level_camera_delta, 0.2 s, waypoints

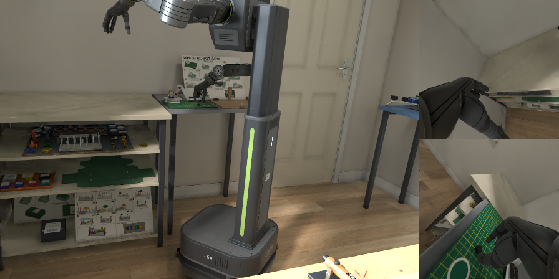R -39 366 1978, -9 98 19, -94 -2 -33, 13, tips 13 21 104, 13 57 106, 6 36 62, -8 34 55, -18 33 50. L -360 9 1442, 0 100 0, 86 0 -50, 81, tips 13 10 103, 18 -89 104, 3 -90 105, -11 -90 102, -24 -88 86. Base. Camera 1205, 2 29 96, 100 -6 0

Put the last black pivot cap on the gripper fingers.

R500502499506499502499t500500500m500500500l500500500 L500500500 B500500500
